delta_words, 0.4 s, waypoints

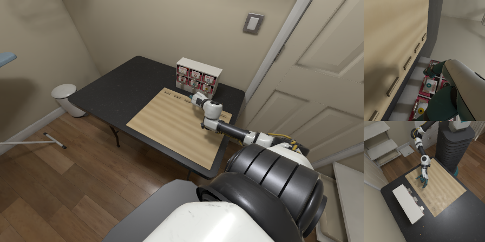R 143 556 592, 38 55 74, -89 0 46, 96, tips 15 -13 123, 24 104 125, 6 106 125, -10 40 66, -21 39 59. Base. Head -40 49. Camera 1387, 4 79 61, 100 -5 0

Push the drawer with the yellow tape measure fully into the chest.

done
